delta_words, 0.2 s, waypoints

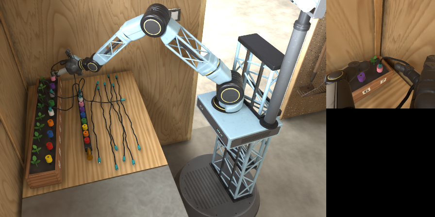R -598 990 1479, -89 34 30, 32 0 95, 66, tips 0 -41 166, 30 122 160, 0 48 170, -30 124 157. Base. Camera 2073, 1 66 75, 100 -2 0

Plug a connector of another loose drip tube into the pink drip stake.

R right 26 up 32 near 7 tipnear 2 ccw 1 tipright 10 open 18t500494509i500504496m500512511r500500500 B500500500
